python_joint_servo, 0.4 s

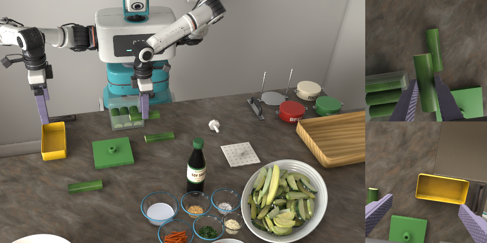R joints 128 55 -106 87 -70 106 -63, 460 -353 212, 0 0 -100, -100 -7 0, 128. L joints 132 6 -118 95 -48 69 -16, 401 -10 115, 0 0 -100, 100 7 0, 33. Torso joints 352. Base. Camera 1623 -128 1022, -77 17 -61, 19 98 3
right.servo_j([2.228, 0.964, -1.854, 1.513, -1.220, 1.858, -1.098])
right.gripper.move(0.128)
left.servo_j([2.296, 0.099, -2.064, 1.651, -0.831, 1.210, -0.275])
left.gripper.move(0.033)
torso.move(0.352)
base.move(0.000, 0.000, 0.000)

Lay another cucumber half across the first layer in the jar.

right.servo_j([2.229, 0.965, -1.854, 1.515, -1.221, 1.857, -1.097])
left.servo_j([2.407, -0.021, -1.940, 1.823, -0.755, 1.118, -0.019])
left.gripper.move(0.030)
